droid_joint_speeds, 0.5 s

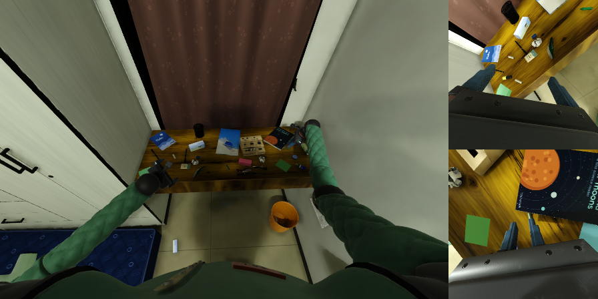R joints 35 18 4 53 35 -86 -84, 911 -471 67, 14 35 -93, 94 -35 1, 24. L joints -7 44 -24 129 4 -60 -8, 606 281 211, 76 -6 -65, -56 -56 -60, 110. Torso joints 916. Base. Camera 140 0 911, 65 -1 -76, -1 -100 0

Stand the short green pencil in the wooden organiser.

[0.11, 0.05, -0.07, -0.25, -0.05, 0.07, -0.13, 0.78, 0.00, 0.00, 0.00, 0.00, 0.00, 0.00, 0.00, 0.00, 0.000, 0.000, 0.000, 0.000]
